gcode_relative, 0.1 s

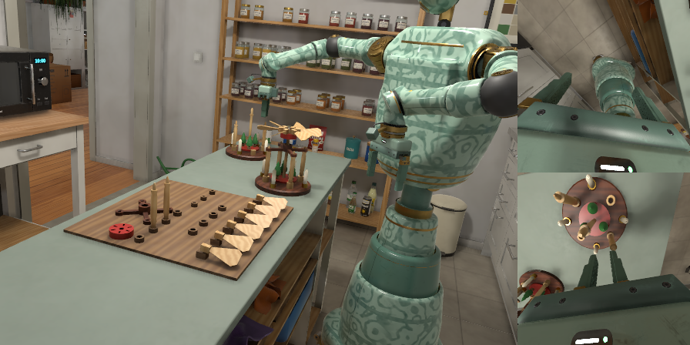R 324 -612 185, 1 -1 -100, -62 -78 0, 23. L 297 162 160, -1 0 -100, 0 -100 0, 110. Base. Camera 1082 1052 504, -39 -87 -30, -92 38 10

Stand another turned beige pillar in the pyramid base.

M100 (base) 8.6 9.2 0.0
